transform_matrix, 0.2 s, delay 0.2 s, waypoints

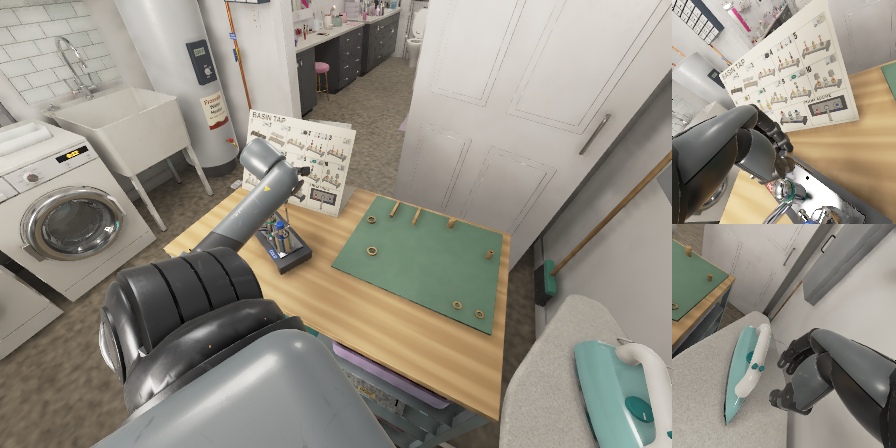R 526 -238 1109, 0 0 -100, 98 18 0, 34, tips 17 21 123, 26 72 125, 6 72 125, -15 72 121. L 335 641 1054, 2 2 -100, -50 -87 -3, 6, tips 17 -34 123, 24 -57 125, 6 -57 124, -14 -43 57. Base. Head 54 45. Camera 97 66 1546, 42 57 -71, 81 -59 0
right matrix: -0.180 0.984 0.000 0.526 0.984 0.180 -0.003 -0.238 -0.003 -0.001 -1.000 1.109; gripper: 0.034; thumb: 0.017 0.021 0.123; index: 0.026 0.072 0.125; middle: 0.006 0.072 0.125; ring: -0.015 0.072 0.121
left matrix: 0.868 -0.496 0.024 0.335 -0.496 -0.868 0.019 0.641 0.012 -0.028 -1.000 1.054; gripper: 0.006; thumb: 0.017 -0.034 0.123; index: 0.024 -0.057 0.125; middle: 0.006 -0.057 0.124; ring: -0.014 -0.043 0.057
base: 0.000 0.000 0.000
head: 0.938 0.787

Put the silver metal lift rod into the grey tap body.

right matrix: -0.180 0.984 -0.008 0.527 0.984 0.180 -0.002 -0.238 0.000 -0.008 -1.000 1.109; gripper: 0.035; thumb: 0.017 0.022 0.124; index: 0.026 0.073 0.125; middle: 0.006 0.072 0.124
left matrix: 0.881 -0.473 0.017 0.318 -0.474 -0.880 0.025 0.652 0.003 -0.030 -1.000 1.046; gripper: 0.000; thumb: 0.018 -0.045 0.120; index: 0.023 -0.051 0.122; middle: 0.006 -0.052 0.122; ring: -0.013 -0.042 0.056
base: 0.000 0.000 -0.001
head: 0.940 0.787
